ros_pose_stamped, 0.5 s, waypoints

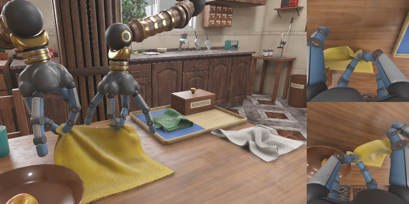R 588 -265 147, 9 16 -98, 45 87 19, 3, tips 0 -13 176, 116 0 177, -3 9 175, -115 0 177. L 545 -90 101, 7 -8 -99, -70 70 -11, 4, tips 0 13 175, 115 0 177, 0 -10 174, -116 0 177. Base. Camera 1167 -307 389, -83 47 -30, 49 87 0
right_pose: {position: {x: 0.5884, y: -0.2653, z: 0.1471}, orientation: {x: 0.236, y: 0.967, z: 0.091, w: 0.023}}
right_gripper: {position: 0.0025}
right_thumb: {thumb_x: 0.0000, thumb_y: -0.0130, thumb_z: 0.1759}
right_index: {index_x: 0.1156, index_y: -0.0001, index_z: 0.1769}
right_middle: {middle_x: -0.0029, middle_y: 0.0091, middle_z: 0.1748}
right_ring: {ring_x: -0.1154, ring_y: -0.0001, ring_z: 0.1765}
left_pose: {position: {x: 0.5450, y: -0.0901, z: 0.1012}, orientation: {x: -0.382, y: 0.923, z: -0.052, w: 0.018}}
left_gripper: {position: 0.0038}
left_thumb: {thumb_x: 0.0000, thumb_y: 0.0133, thumb_z: 0.1749}
left_index: {index_x: 0.1153, index_y: 0.0000, index_z: 0.1765}
left_middle: {middle_x: 0.0002, middle_y: -0.0101, middle_z: 0.1735}
left_ring: {ring_x: -0.1158, ring_y: 0.0002, ring_z: 0.1768}
base: {forward: 0.0000, left: 0.0000, turn_left: 0.000}

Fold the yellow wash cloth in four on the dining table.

right_pose: {position: {x: 0.5641, y: -0.2921, z: 0.1608}, orientation: {x: 0.261, y: 0.961, z: 0.089, w: 0.024}}
right_gripper: {position: 0.0000}
right_thumb: {thumb_x: 0.0000, thumb_y: -0.0069, thumb_z: 0.1724}
right_index: {index_x: 0.1158, index_y: 0.0000, index_z: 0.1773}
right_middle: {middle_x: 0.0000, middle_y: -0.0002, middle_z: 0.1694}
right_ring: {ring_x: -0.1151, ring_y: 0.0000, ring_z: 0.1766}
left_pose: {position: {x: 0.5265, y: -0.1111, z: 0.1493}, orientation: {x: -0.343, y: 0.936, z: -0.075, w: 0.024}}
left_gripper: {position: 0.0000}
left_thumb: {thumb_x: 0.0000, thumb_y: 0.0084, thumb_z: 0.1720}
left_index: {index_x: 0.1150, index_y: 0.0000, index_z: 0.1767}
left_middle: {middle_x: 0.0000, middle_y: -0.0039, middle_z: 0.1699}
left_ring: {ring_x: -0.1162, ring_y: 0.0002, ring_z: 0.1772}
